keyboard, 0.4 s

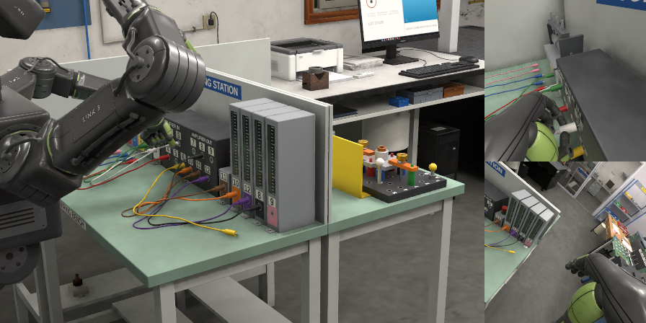R -152 269 1299, 0 100 0, 85 0 53, 96, tips 15 -12 123, 21 106 124, 4 106 125, -13 107 122, -28 104 102. L -219 615 2015, 45 87 20, 53 -8 -85, 1, tips 16 -36 106, 18 -58 108, 7 -45 63, -10 -43 56, -22 -42 51. Base. Camera 710, -1 31 95, 100 3 0

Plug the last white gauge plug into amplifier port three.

R> s1 L> d4 r1 w3 i8 j5 x1
